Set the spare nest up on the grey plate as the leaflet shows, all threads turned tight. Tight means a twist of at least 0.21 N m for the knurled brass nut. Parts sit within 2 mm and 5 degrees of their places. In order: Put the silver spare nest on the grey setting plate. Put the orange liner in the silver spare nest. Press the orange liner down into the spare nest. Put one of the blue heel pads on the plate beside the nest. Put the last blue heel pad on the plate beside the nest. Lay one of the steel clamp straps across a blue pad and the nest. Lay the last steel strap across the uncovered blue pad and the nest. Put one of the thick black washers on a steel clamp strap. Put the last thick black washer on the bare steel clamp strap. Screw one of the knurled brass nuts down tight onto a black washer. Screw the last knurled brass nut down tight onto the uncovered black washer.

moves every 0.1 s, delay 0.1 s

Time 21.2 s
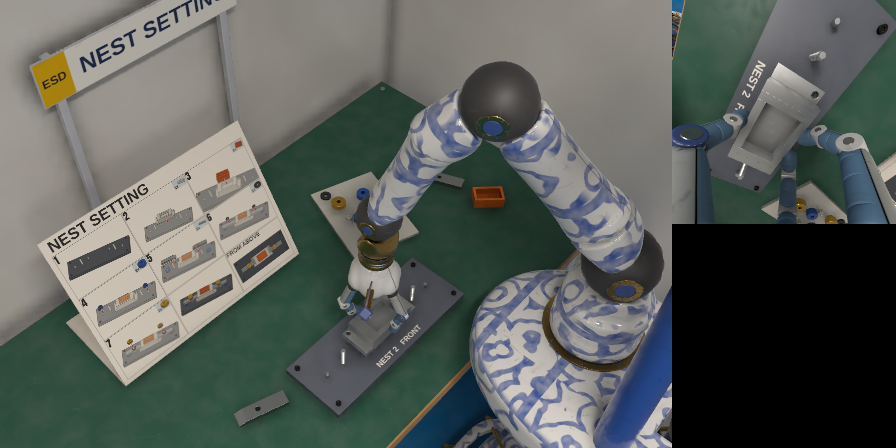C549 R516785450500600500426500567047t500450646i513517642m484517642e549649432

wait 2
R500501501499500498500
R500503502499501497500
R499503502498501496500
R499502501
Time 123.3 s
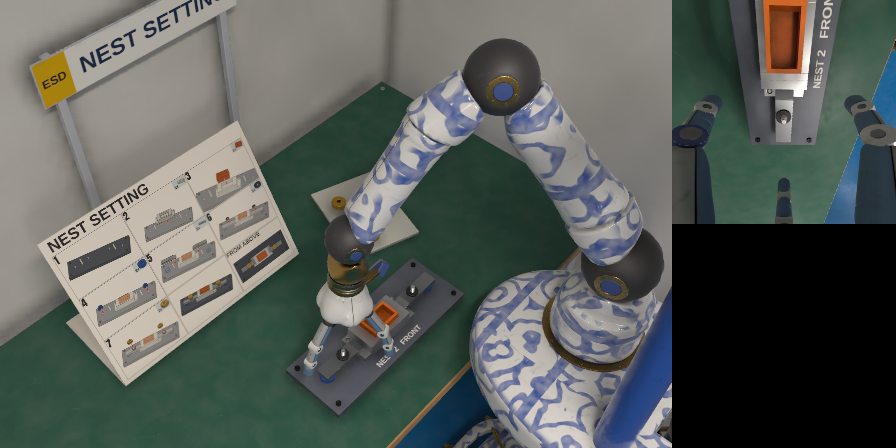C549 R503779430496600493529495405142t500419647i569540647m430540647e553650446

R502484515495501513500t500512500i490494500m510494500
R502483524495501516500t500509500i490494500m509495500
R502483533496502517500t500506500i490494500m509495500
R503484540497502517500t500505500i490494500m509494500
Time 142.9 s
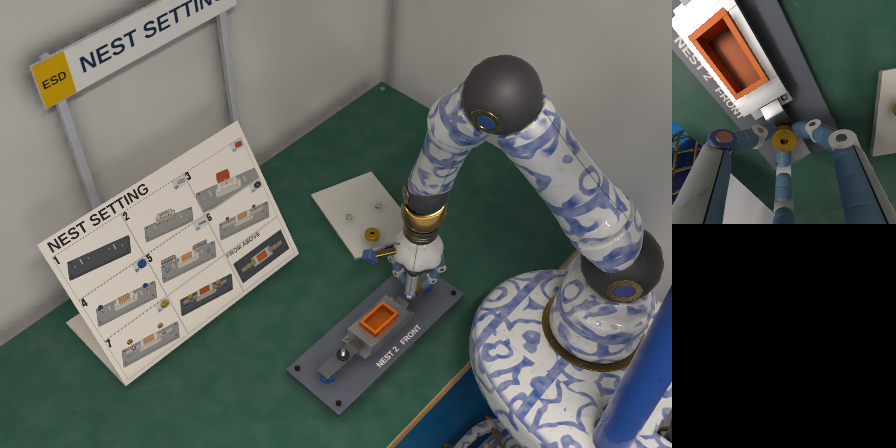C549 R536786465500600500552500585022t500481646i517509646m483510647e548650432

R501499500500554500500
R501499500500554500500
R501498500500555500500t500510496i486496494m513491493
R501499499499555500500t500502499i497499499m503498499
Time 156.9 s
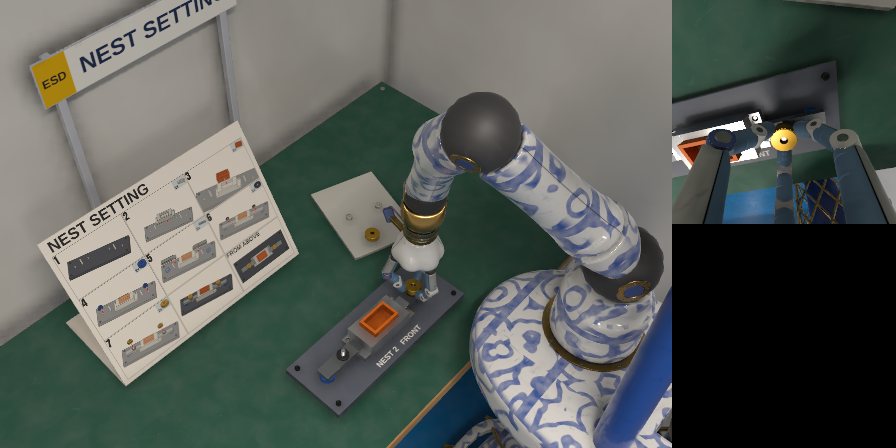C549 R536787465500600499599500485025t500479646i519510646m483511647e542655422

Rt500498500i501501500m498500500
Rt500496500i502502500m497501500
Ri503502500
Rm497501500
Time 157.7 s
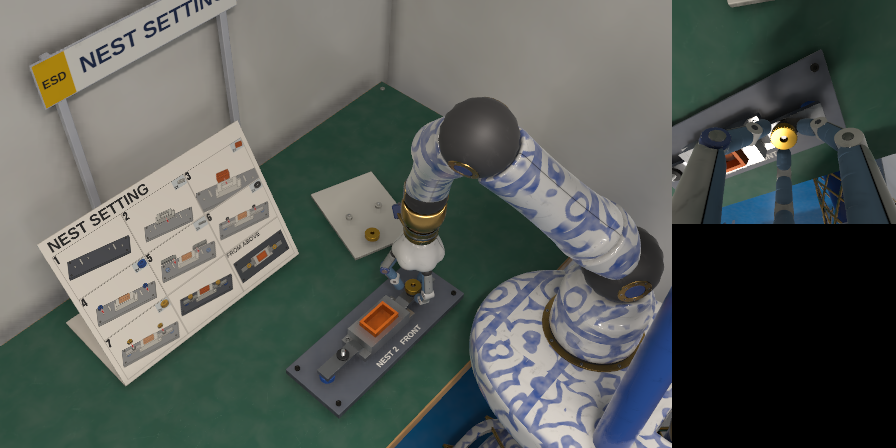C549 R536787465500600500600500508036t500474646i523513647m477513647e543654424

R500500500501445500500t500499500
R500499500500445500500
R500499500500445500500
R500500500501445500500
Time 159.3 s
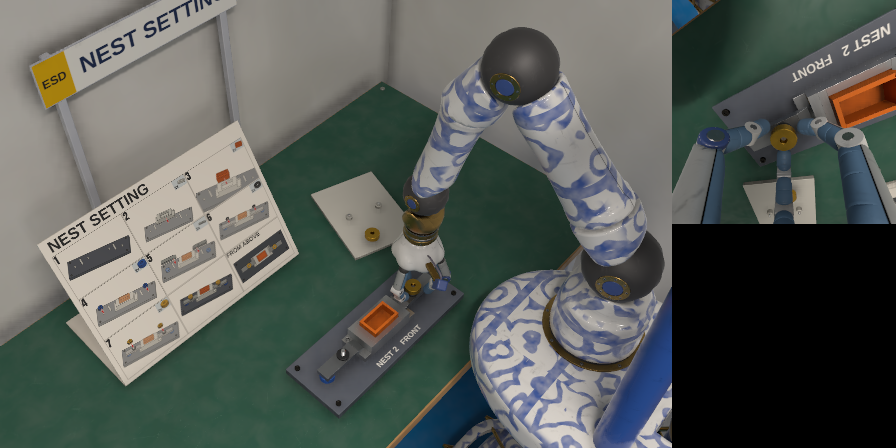C549 R536787465500600500400500498036t500473646i523513647m477513647e558647448

R500500500501445500500e506500508
R501500500500445500500
R501500500500446499500
R500500500501445499500
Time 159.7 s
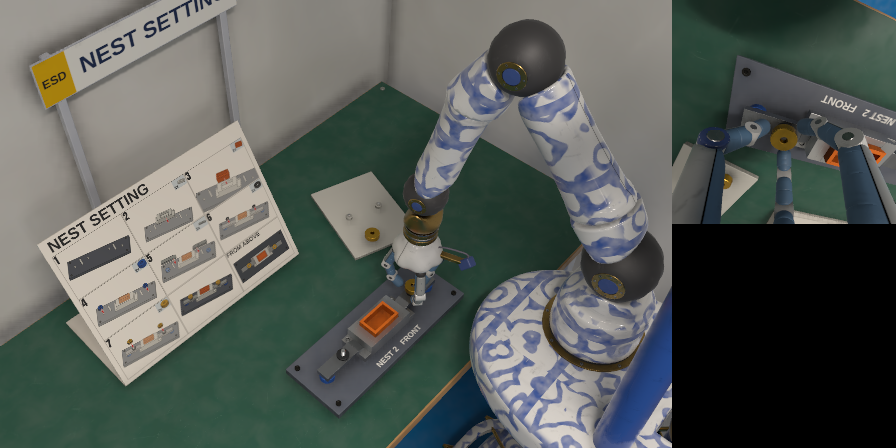C549 R536787465500600500431500428036t500473646i523513647m477513647e561647452

R500500500501445500500t500502500i497499500m503498500
R500500500500446500500t500504500i495498500m505497500
R501500500500445499500t500504500
R500500500501445499500t500504500i496497500m505497500
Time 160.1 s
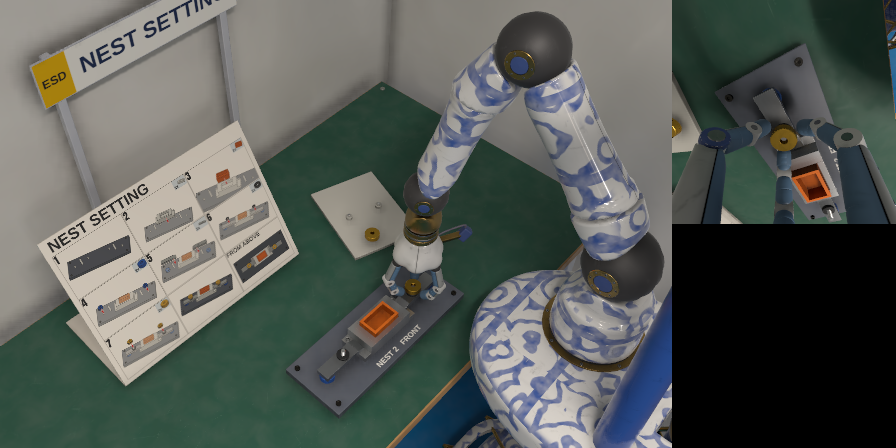C549 R536787465500600500503500400031t500476646i520512647m480512647e564648458

R500500500501449500500t500504500i496497500m505497500
R500500500500467500500t500504500i498499500m501500500
Rt500502500i500500499
Rt500507497i490493495m512494494
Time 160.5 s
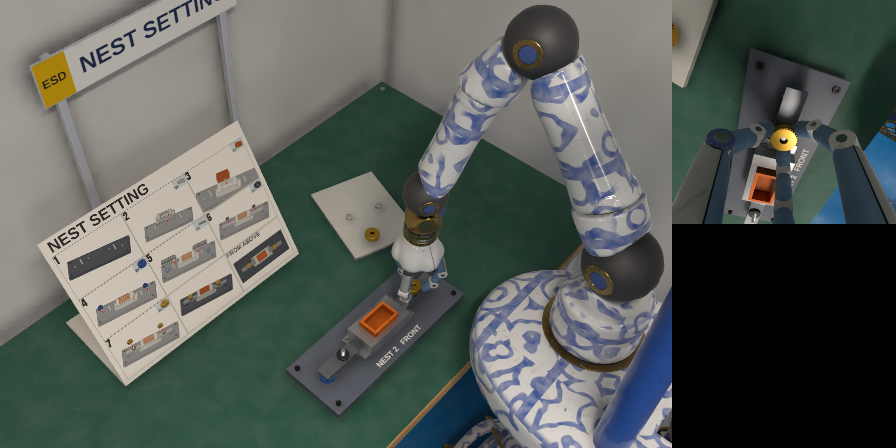C549 R536787464500600500558500419026t500479647i518512647m481510648e567649462

Rt500513493i481487489m521488488
R501499500500500500500t500513493i481487489m521488488
R500499500500504500500t500513494
R500499500500522500500i483488490m519489489
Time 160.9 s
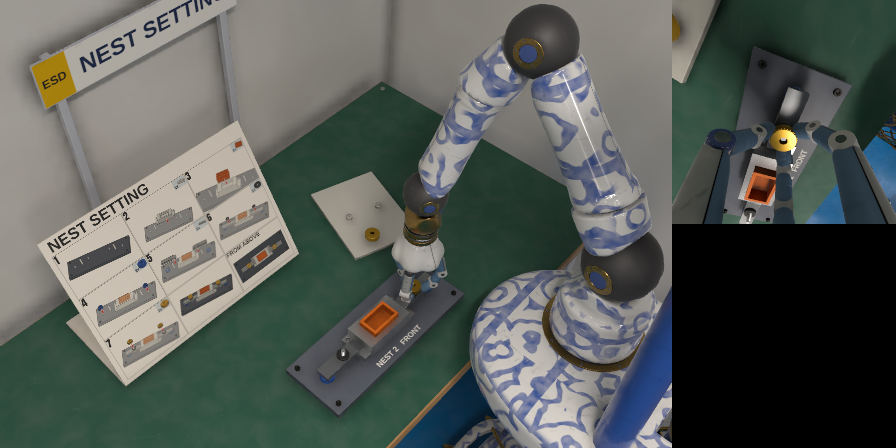C549 R536787464500600500557500418023t500480646i516510646m483509647e566649461

R500499501500542500500t500514493i482488489m520488488e491497487
R500499501500553501500
R500499501500555501500t500516492i479487487m522486486
R500499501499556501500t500518491i477485485m524485484
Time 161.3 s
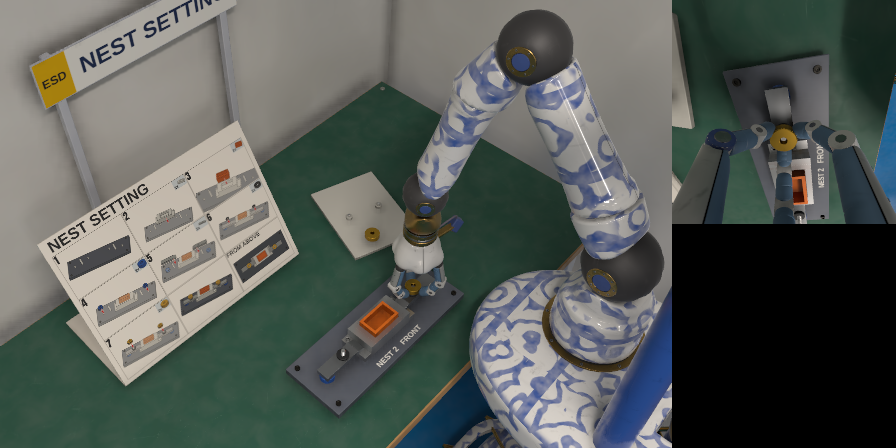C549 R536787464500600500483500401022t500481646i516510646m484510647e563648456

R500498500499555500500i476484484m525484483
R500498500499555500500
R501499500500555500500t500519490
R501498500500555501500
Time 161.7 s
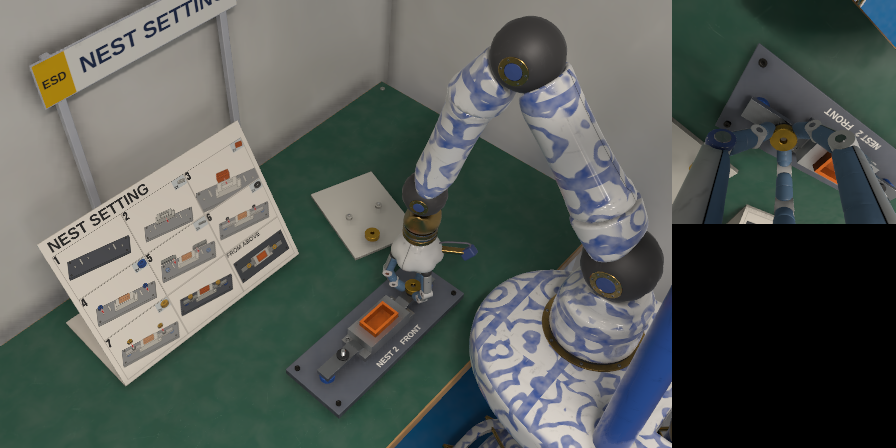C549 R536787465500600500423500436022t500481646i516510646m484510646e560647452

R501498500500555501500
R501498500499555500500
R501498500499555500500
R501498500499555501500i476485484m524483484
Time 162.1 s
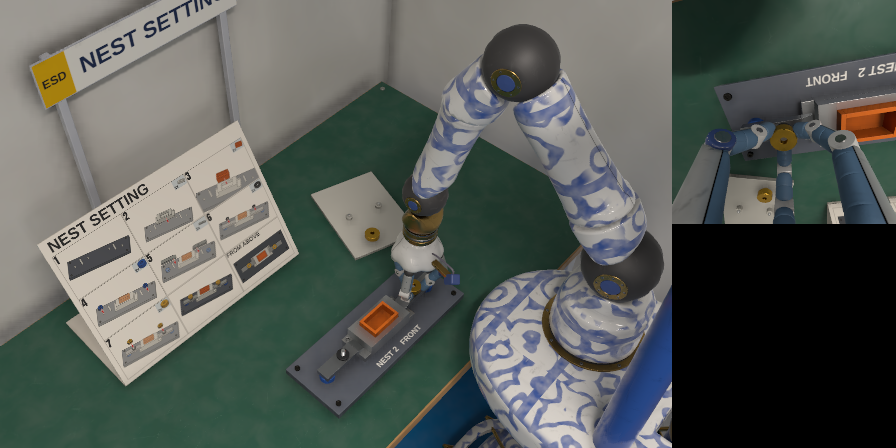C549 R536787465500600500402500520022t500481646i516510646m484510646e557647447

R501498500500555501500e492500485
R501498500499554500500
R500498499499554500500
R501498499499555500500
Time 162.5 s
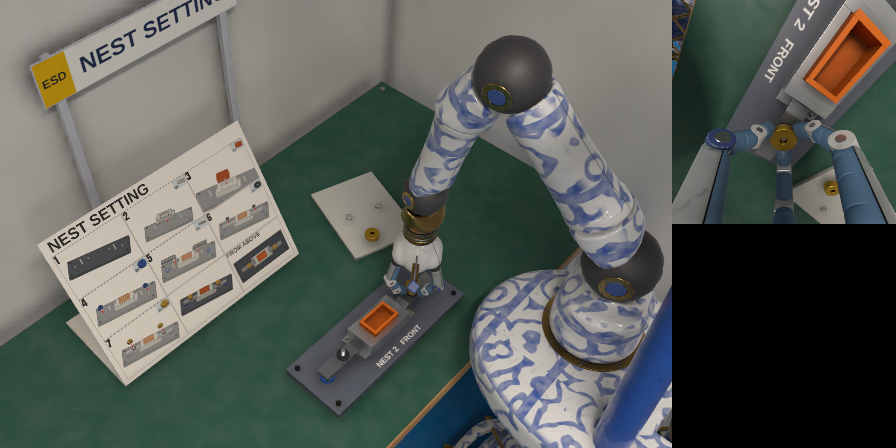C549 R536787465500600500445501584022t500480646i516510646m484509647e554648442

R500498499500555500500
R500498499500554500500
R500498499500554501500
R500498499500555501500
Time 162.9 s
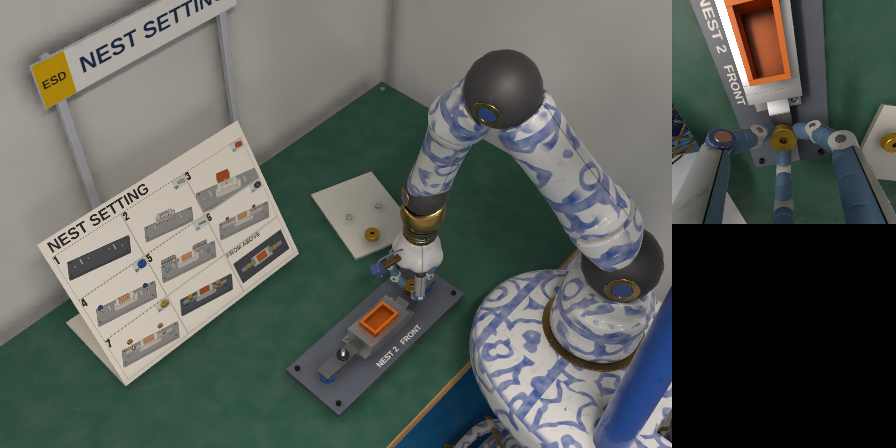C549 R536787465500600500511500599022t500481646i516510646m484509647e550649436

R500498499499555500500
R500498499499555500500e489506480
R500498499500555500500
R500498499500555500500m523482483
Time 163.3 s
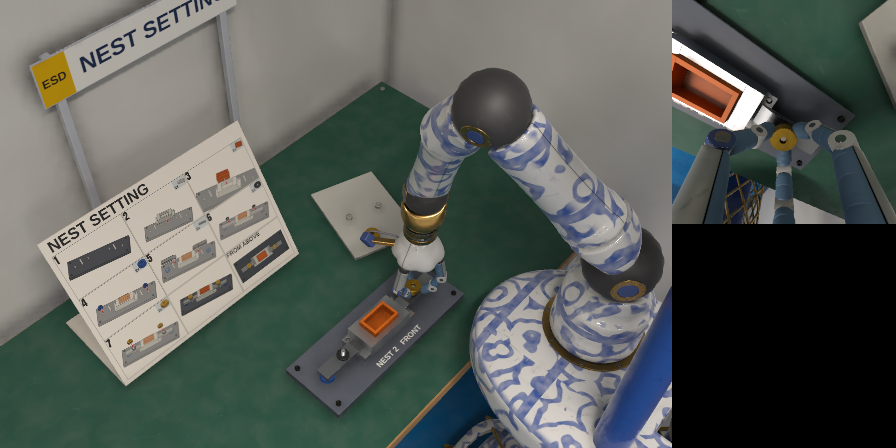C549 R536787465501600500579500561022t500481646i516510646m484510647e546652429

R500498500500554500500
R500498500499555501500
R499498500500551501500
R499498501500534500500i474487484m521480484
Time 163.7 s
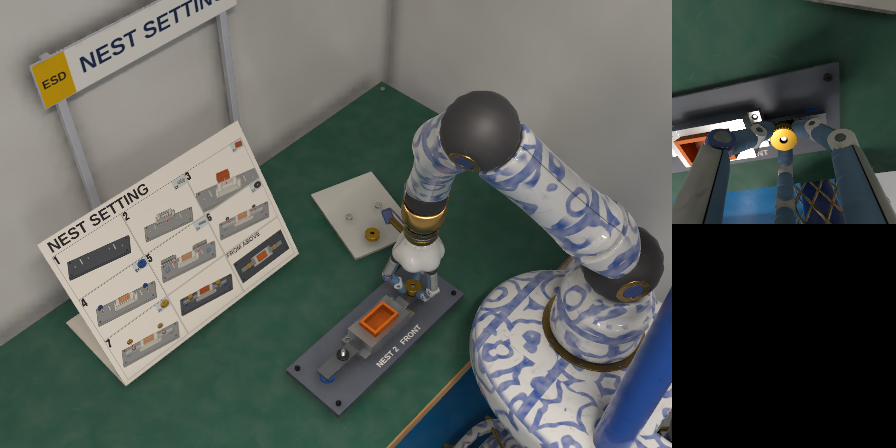C549 R536787465500600500599500483022t500481646i519506646m486512646e542655423

R500498501
Ri471491484m519481485
hold
R501498502500503500500i470492483e498502496
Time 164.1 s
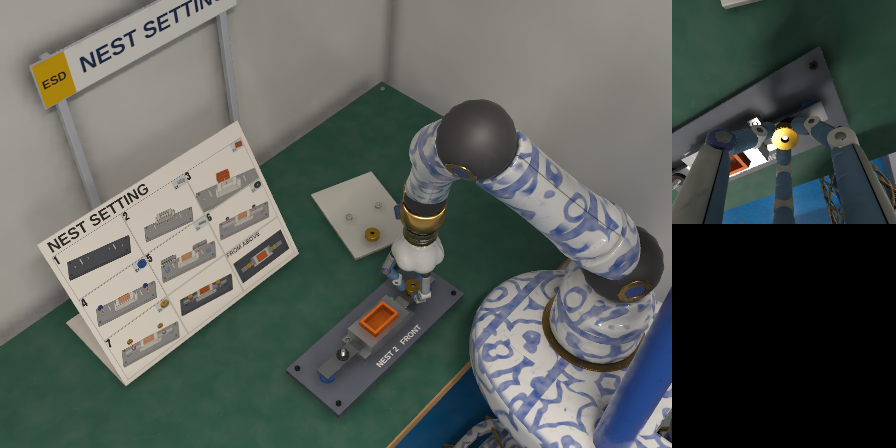C549 R536787465500600500598500478022t500481646i520506647m485508646e542655422

R501498502500520500500
R501498501500535500500i469492482
R501499501500528500500
hold
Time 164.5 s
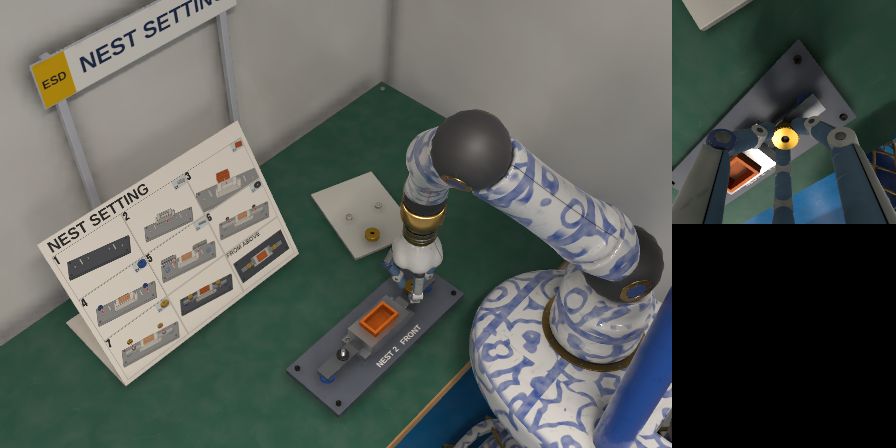C549 R536787465500600500585500447022t500481646i520506647m485508646e540657418

Rt501518491i468494483m519483486
hold
R502498501500502499500t501518491i468495483
R502498501500509499500
R502499501500515500500t501518491i467496482
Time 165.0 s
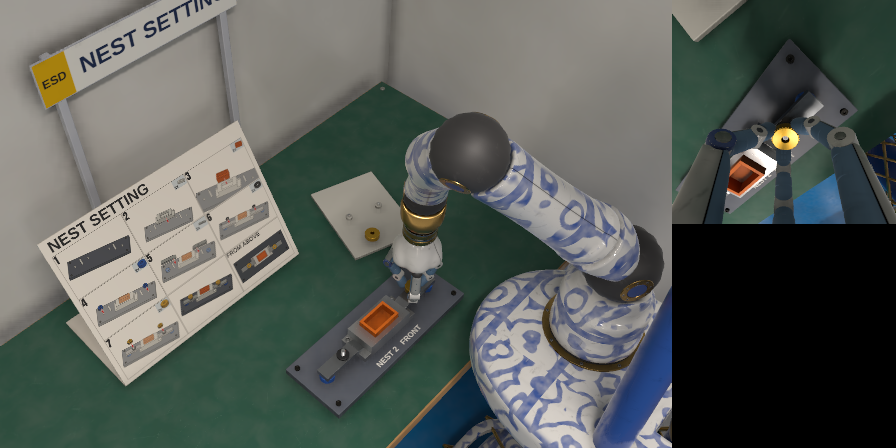C549 R536787465500600500583500444022t500481646i520506647m485508646e539658418

R502499500500513500500t501518491m520480485
Rt501518491i468498483m521479484
hold
Rt501518491i468500483m521478484
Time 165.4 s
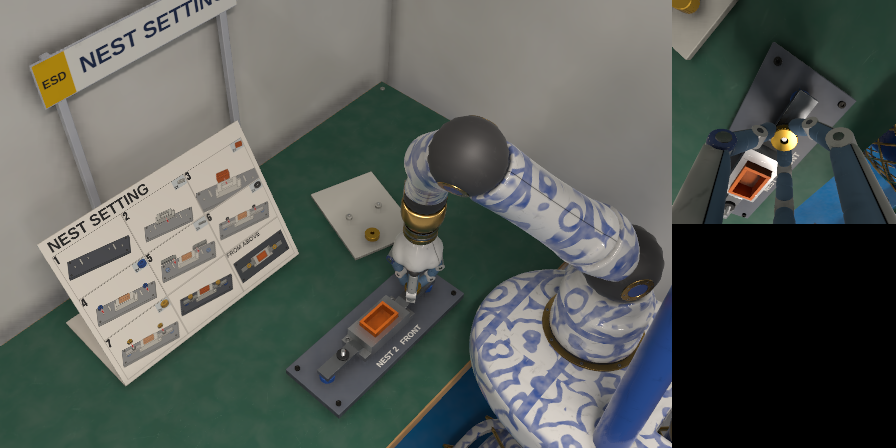C549 R536787465500600500574500433021t500482645i518505646m484510647e539658417

R501499499500501500500
R501499499500509500500t501517491i467501483
R501499499500516500500t501517491m520477484
R501499499500513500500t501517491i467502482m520476483
hold
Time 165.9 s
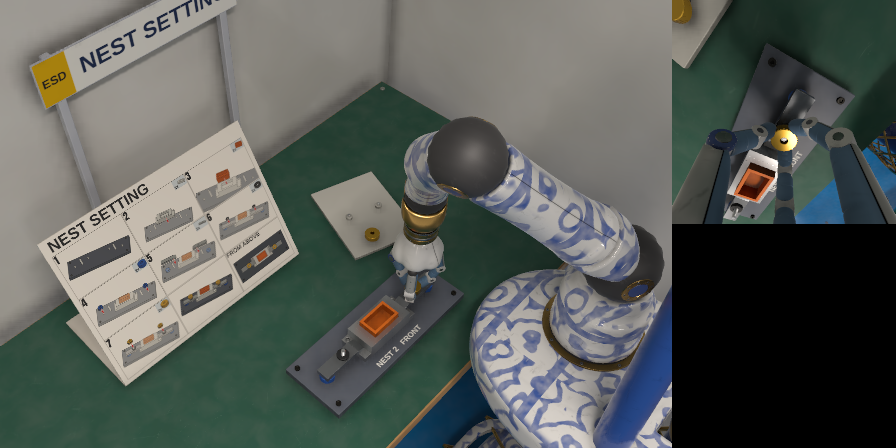C549 R536787465500600500564500423021t500482645i518504646m484511647e539659417

hold
R500499499t501513493i474500487m518482487
R500498499t500505498i492499497m506493497
Rt500499500i501500500m499500500
Rt500499500i501501500
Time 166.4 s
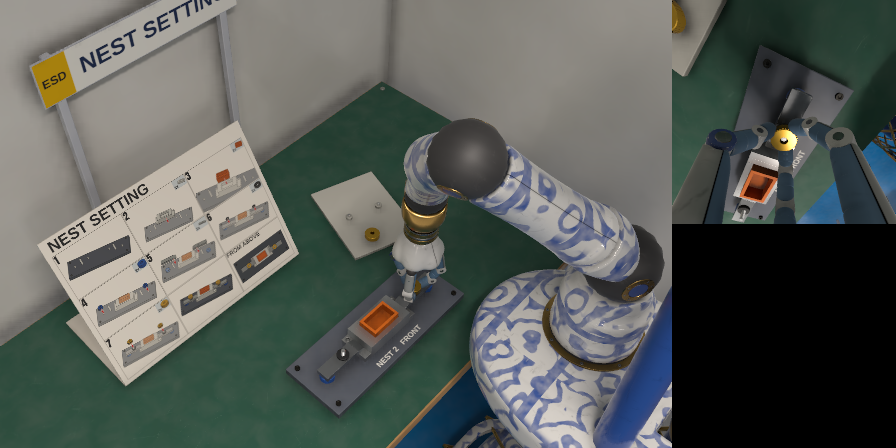C549 R536787465500600500563500423023t500481646i519504646m484512647e539658416

Rt500498500i500502500m498500500
Rt500498500i500503500m498500500
Rt500495500i504506500m494502500
Rt500495500i504507500
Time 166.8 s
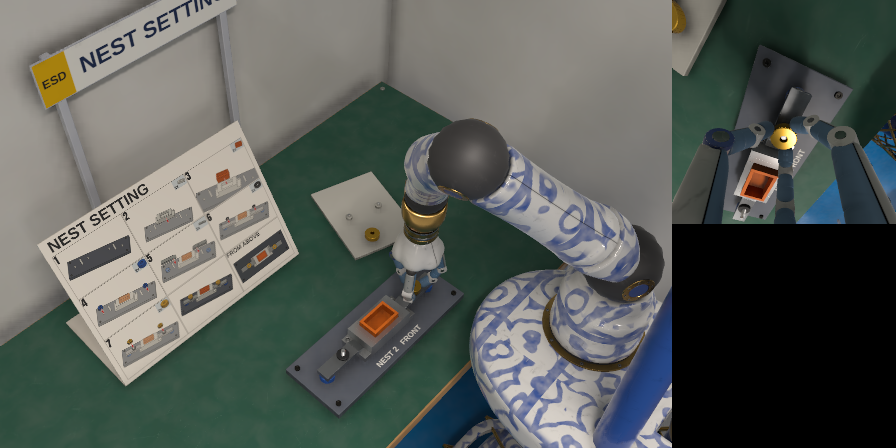C549 R536786465500600500563500422028t500478646i521505647m482513647e539658416

Ri503508499m496501499
Rt500499500i501504500
R500498500i499502500
R500495500
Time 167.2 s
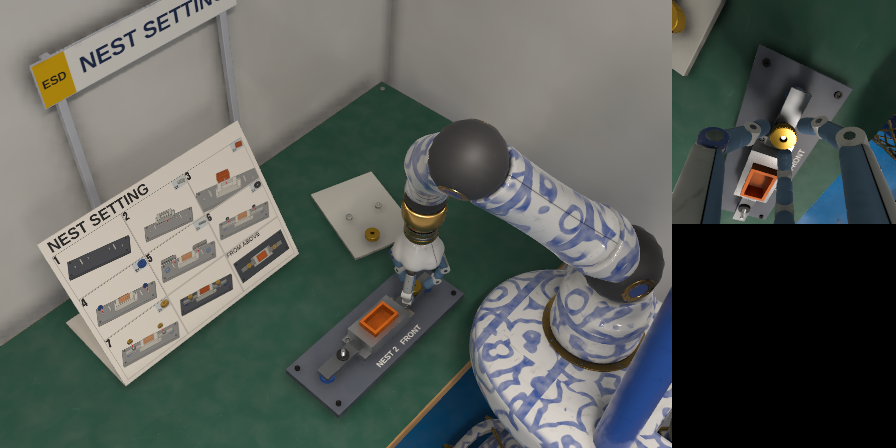C549 R536786465500600500563500422037t500473646i524513646m477514646e539658416

R501492500
R501490500
R499490501500499500500
R495490505502496500500
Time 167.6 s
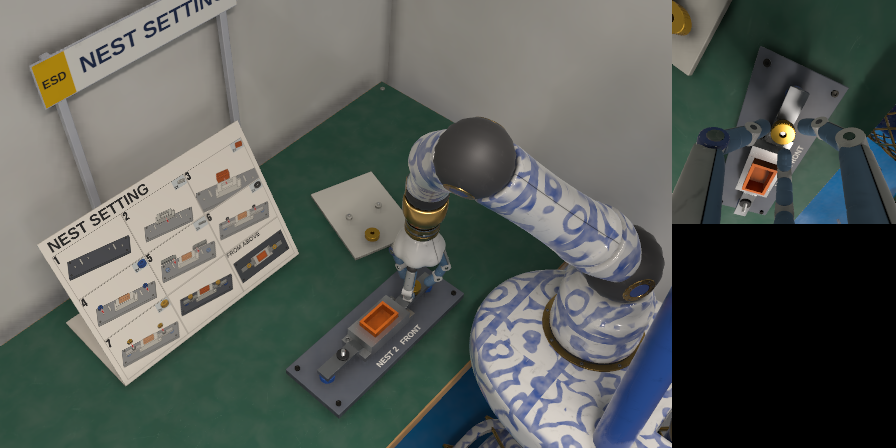C549 R536783465500600500563500422037t500474646i523513646m477514646e541656415

R492491509504493500500t500496500i503502500m497501500
R491493511505490500500
R490495512506487499500
R489496512507484499500
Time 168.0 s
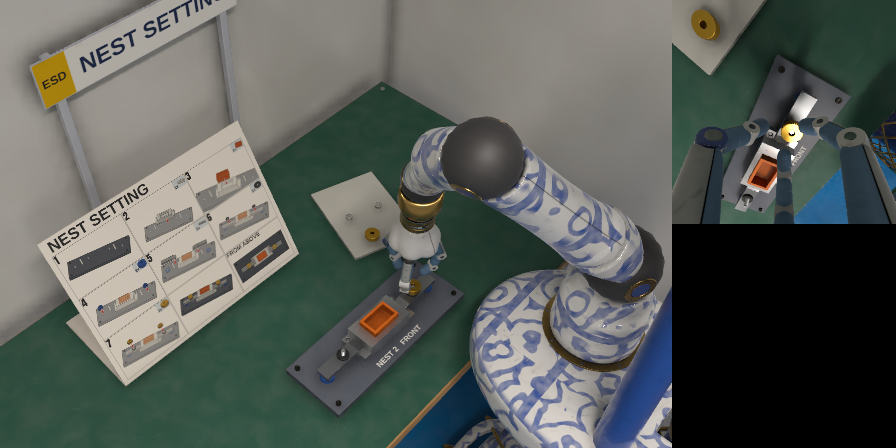C549 R533780469500600505572504430042t500470646i525514646m475515646e542655413

R490496512507482498500
R491496512507481498500
R491496513507481498500
R491497513507481497500e499502497
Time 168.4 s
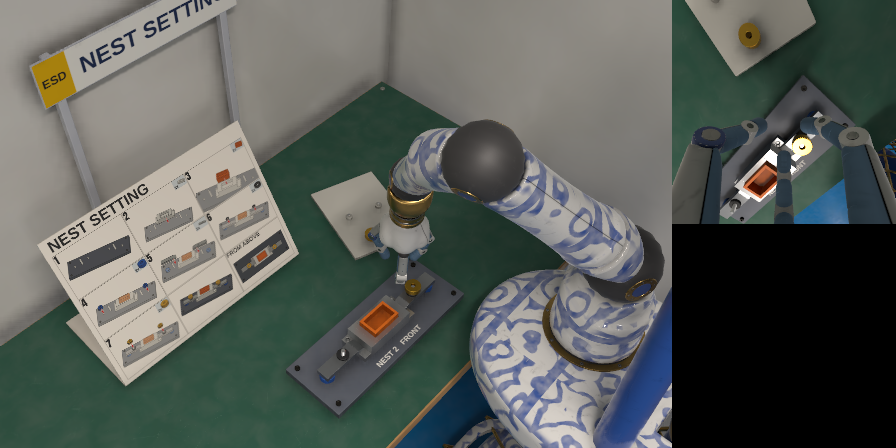C549 R528778475499599516589508455044t500470646i526515646m474515646e542655412

R491497513507481497500e497504496
R491497513507482496500e497503497
R492497513507482496500
R492498513506482495500
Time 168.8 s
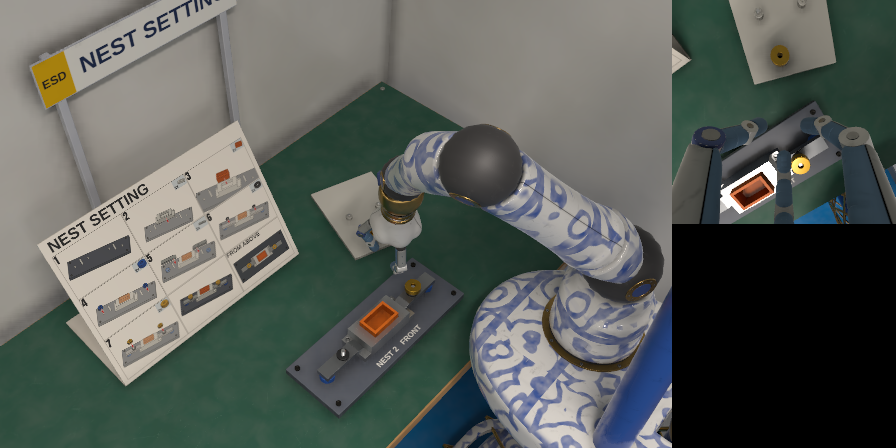C549 R524777481499597525598506481044t500470646i526515646m474515646e541656412

R492498514504482495500
R492499515500482494500
R492500516497482495500
R493501516495482495500
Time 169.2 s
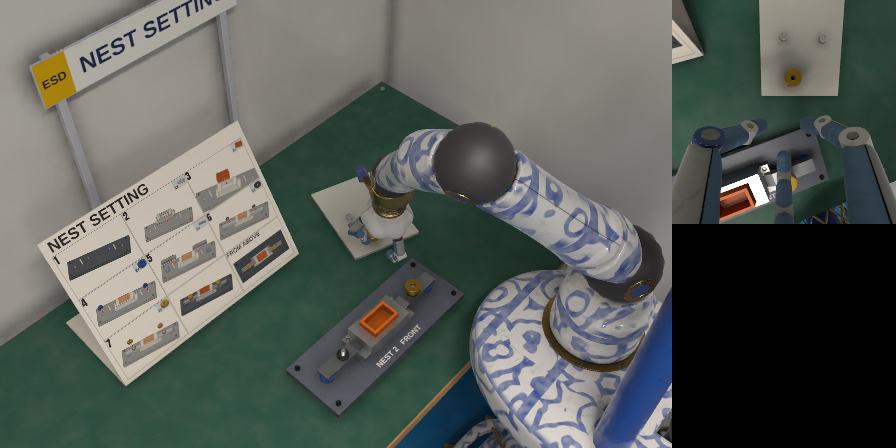C549 R521777486500596527600499504044t500470646i526515646m474515646e540658417

R494501516495482496500
R494501516494482496500
R494501516494481496500
R495502516494481497500
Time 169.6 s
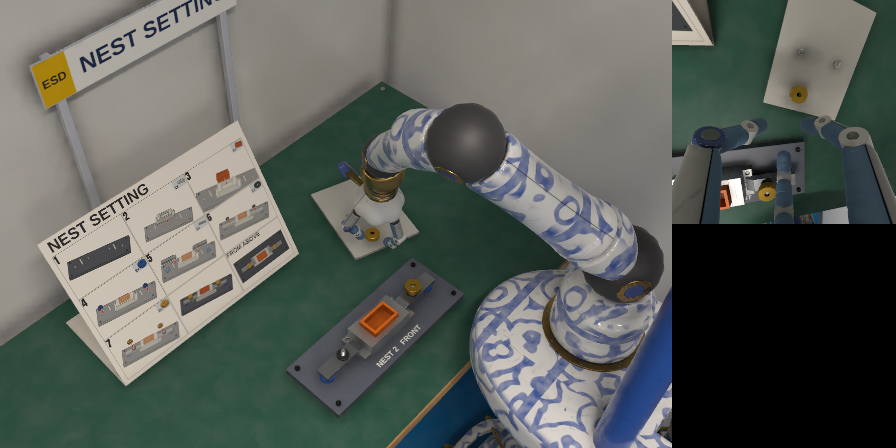C549 R518777492501598518595494530044t500470646i526515646m474515646e538659427

R496502517494481497500
R498503517493482498500
R499505516493482498500
R501508515494484499500
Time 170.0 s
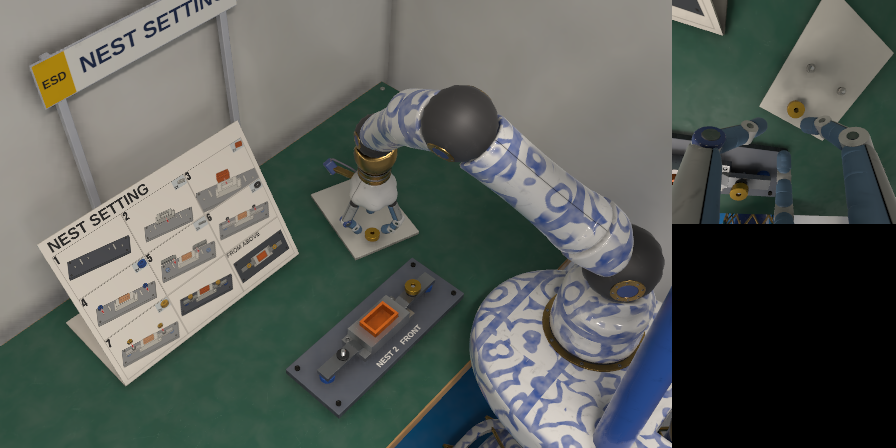C549 R517779499501600509583494555044t500470646i526515646m474515646e538661439

R503510513494486500500
R504511509495490501500
R503510505496494501500
R502507502498497500500
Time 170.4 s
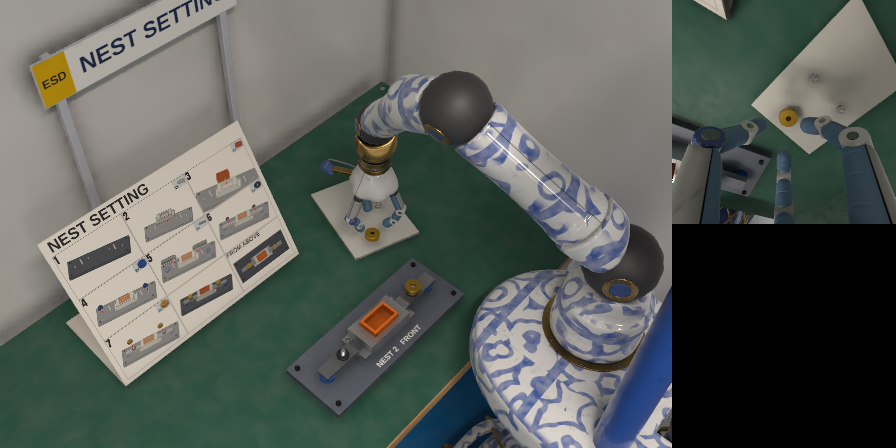C549 R518784503500600500571499570044t500470646i526515646m474515646e539664448

R501504501
R500502500
hold
hold
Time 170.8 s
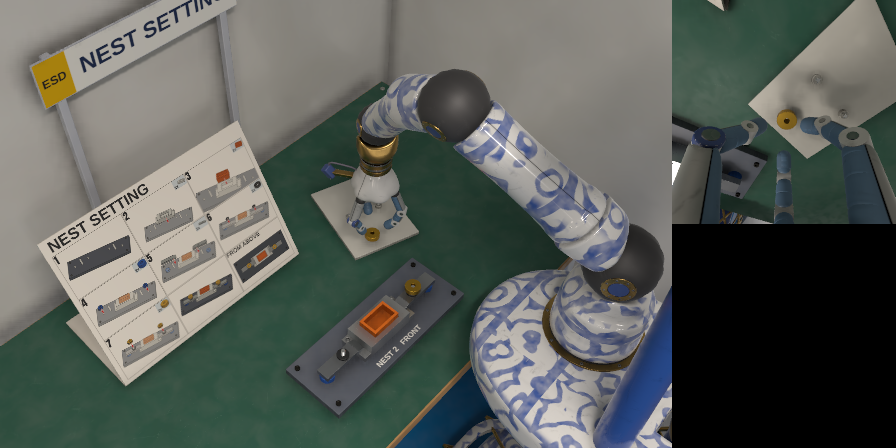C549 R518785503501600500571500571044t500470646i526515646m474515646e538665449

R500504501
R501509501
R501513502500500501500
R501514502
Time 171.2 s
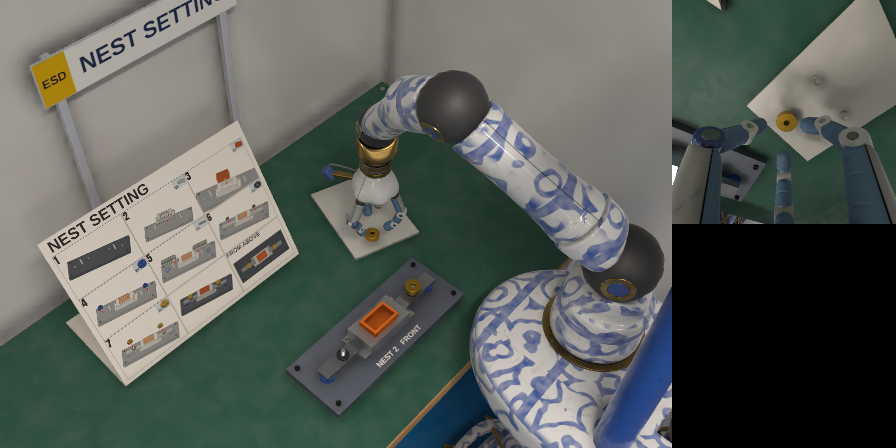C549 R518788504501600500571500571044t500470646i526515646m474515646e538667450

R500513502
R499513501
R500512501
R500510501
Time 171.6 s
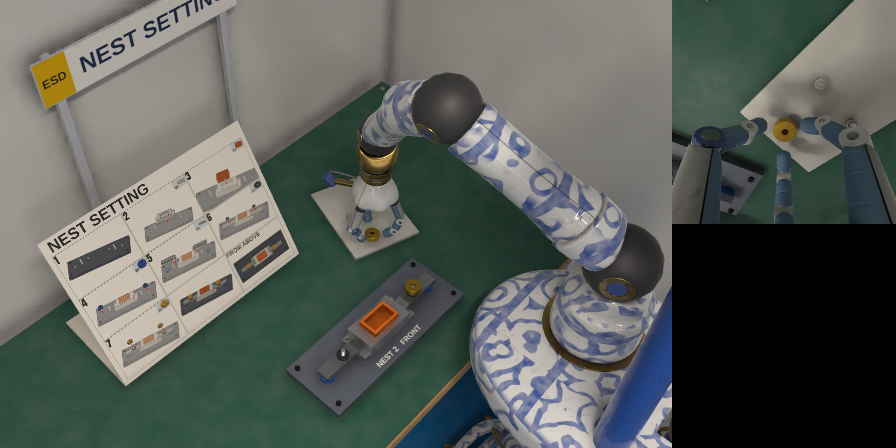C549 R518794504500600500571500571044t500470646i526515646m474515646e536670453

R500507500
R500504500
R500502500
hold
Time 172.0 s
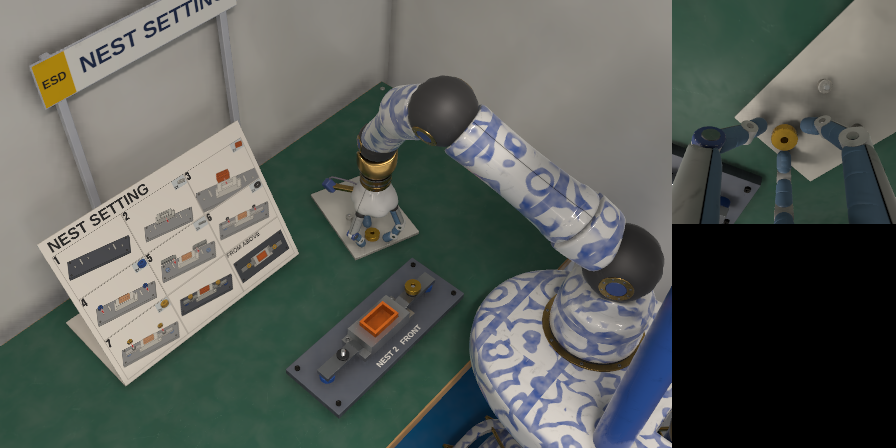C549 R518796504500600500571500571044t500470646i526515646m474515646e536671454

hold
Rt500502500i498499500m502499500
Rt500504500i496498500m504498500
hold
Rt500504500i496498500m504498500
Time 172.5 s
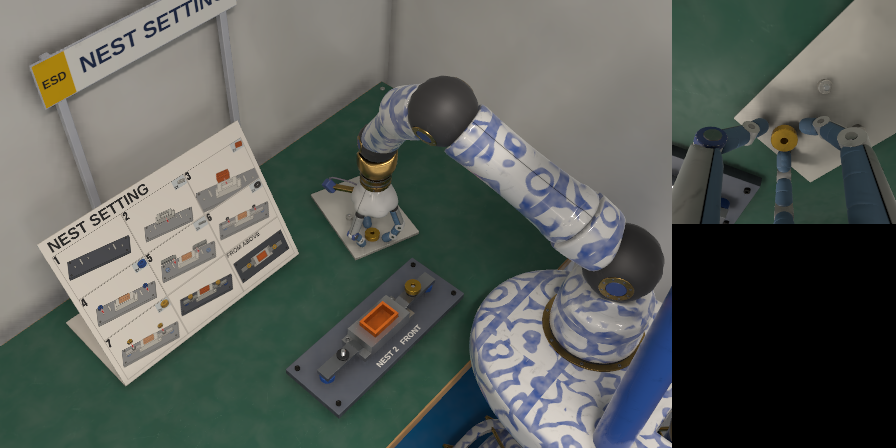C549 R518796504500600500571500571036t500473646i523513646m478513646e536672454

Rt500504500i496498500m504498500
Ri496498500m504498500
Rt500504500i496498500m504498500
Rt500504500i496498500m504498500
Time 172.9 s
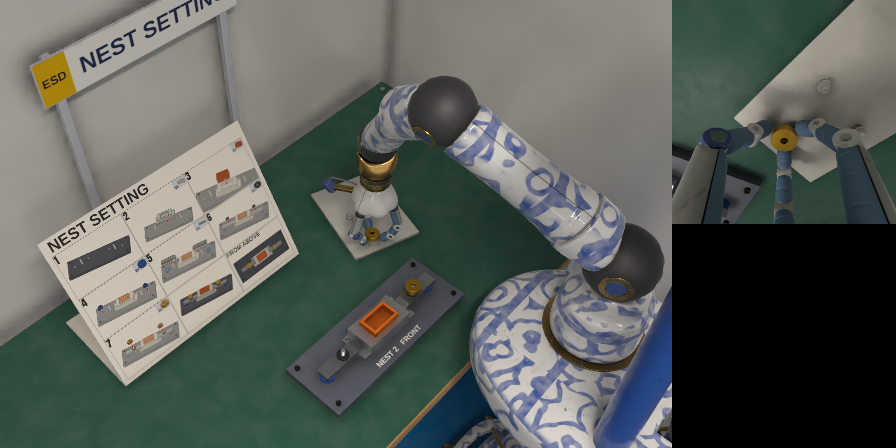C549 R518796504500600500571500571028t500478646i519511646m481511646e536671454

Ri496498500m504497500
Rt500499500i499500500m500499500
Rt500505498i492495496m508495496
Rt500511495i485491492m515492492
